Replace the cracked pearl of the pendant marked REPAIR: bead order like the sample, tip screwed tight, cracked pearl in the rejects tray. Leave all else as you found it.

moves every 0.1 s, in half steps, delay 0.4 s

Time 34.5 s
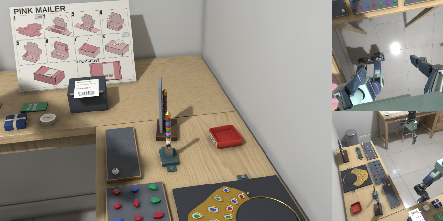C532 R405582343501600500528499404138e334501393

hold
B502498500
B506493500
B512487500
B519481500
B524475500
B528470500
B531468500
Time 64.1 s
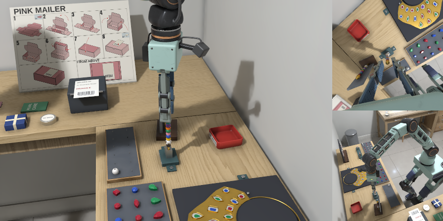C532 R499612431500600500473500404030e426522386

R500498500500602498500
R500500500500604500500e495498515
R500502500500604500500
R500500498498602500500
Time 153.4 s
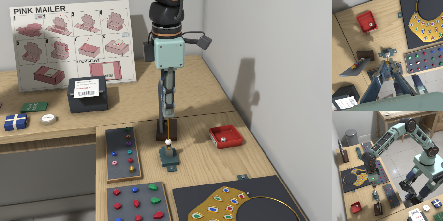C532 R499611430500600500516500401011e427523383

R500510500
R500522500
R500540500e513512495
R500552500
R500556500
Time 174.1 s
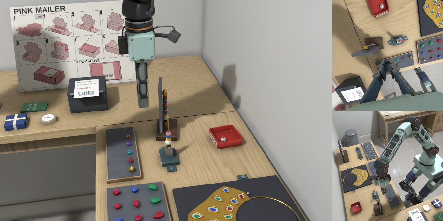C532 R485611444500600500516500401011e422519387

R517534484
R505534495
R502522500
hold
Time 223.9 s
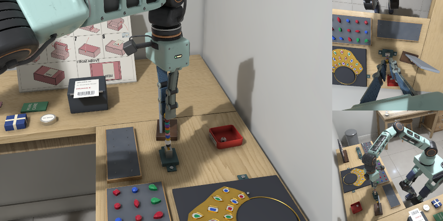C532 R499612430500600500456500590011e441540364

R498500500498604500500
R500500500500604500500
R500500500500604498500
R500500500498602500500e487484517
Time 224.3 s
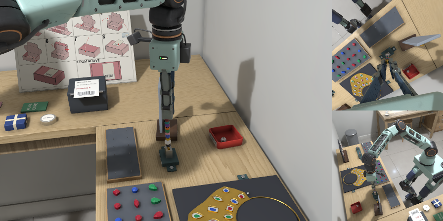C532 R499612430500600500527500596011e438536367

R500502500498604500500
R500502500500604500500
R500502500500602498500
R500502500498604500500e488488519
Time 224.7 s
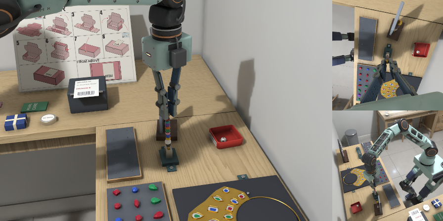C532 R499612430500600500587500549012e435531371

R500502500498604500500
R500502500498602500500
R500502500500602498500
R500502500500604498500e489490517
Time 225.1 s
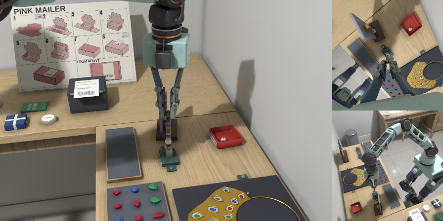C532 R499612430500600500596500472012e432527375

R502502500498602500500
R502502500500602500500
R502502498500604498500
R502502498500604498500
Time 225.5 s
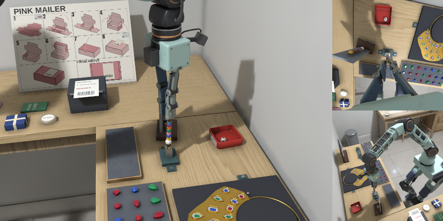C532 R499612431500600500548500412012e429525380

R502502498498604500500
R502502500498602500500e495496515
R500502500498602500500
R500502498498604500500
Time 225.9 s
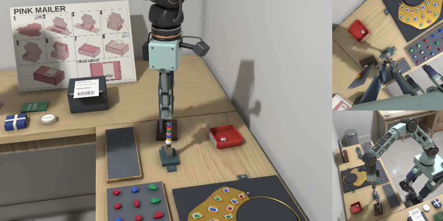C532 R499612431500600501472501404012e427523384

R500502498498604498500
R500502498498604498500
R500502498500602498500
R500502498500602498500
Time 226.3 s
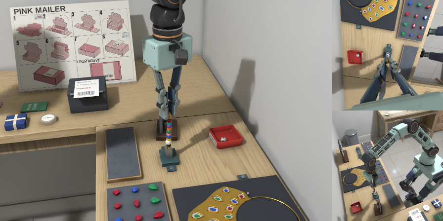C532 R499612431500600500418500443012e425522388

R500502498498604500500e493500514
R500502498498590500500
R500502500498570500500
R500502500498544498500
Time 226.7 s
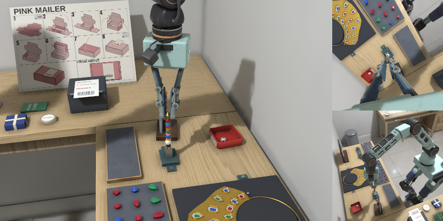C532 R499612431500600501404500528012e423520393

R500502500498520500500
hold
R500502500500500500500
hold
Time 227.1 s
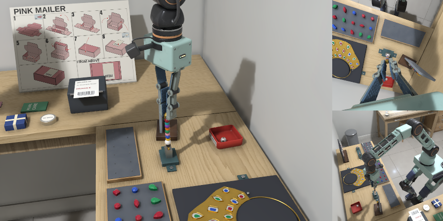C532 R499612431500600500437500578012e421520396

hold
R500502500500476500518
R500502500500452500500
R502502500500426500500
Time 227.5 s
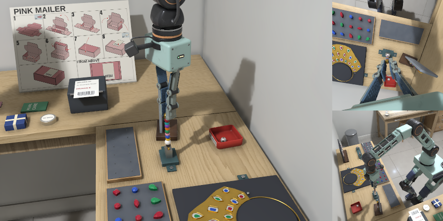C532 R499612431500600500441500581012e421520397

R500502502500404500500
R500500500500398500500
R498498500500398502500e511504475
R500500500502398502500
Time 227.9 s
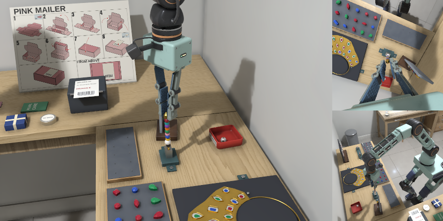C532 R499612430500600500423500564022e421520396

R502500500502398502500
R500500500500396500500
R500500502500396500500
R500500500502396502500
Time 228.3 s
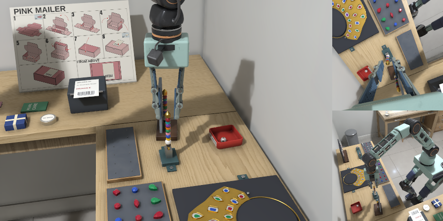C532 R499612431500600499400500502030e423521392

R500500500502398502500e513508475
R500500500500398500500
R500500500500398500500
R500500502500398502500
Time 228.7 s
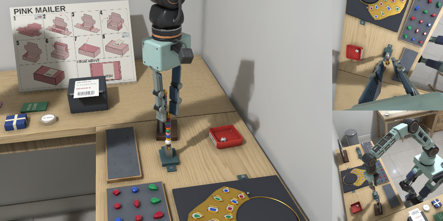C532 R499612431500600500428500431030e425522388

R500500500500396502500
R500502500500396500500e513512475
R500500500502398500500
R500500500502398502500
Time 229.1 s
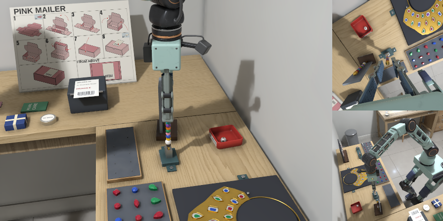C532 R499612430500600500507500400030e427523383

R500500500500396502500
R500500500500394500500
R500500500500396500500e514516479
R500500500500398500500
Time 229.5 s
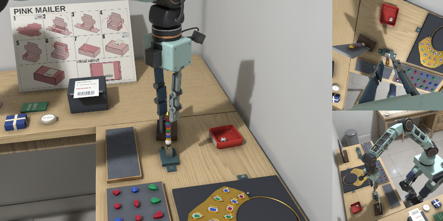C532 R499612430500600500575500434030e430526378

R500500502500396502500
R498500502500396502500
R500502500502398500500e516520478
R500500498502398500500
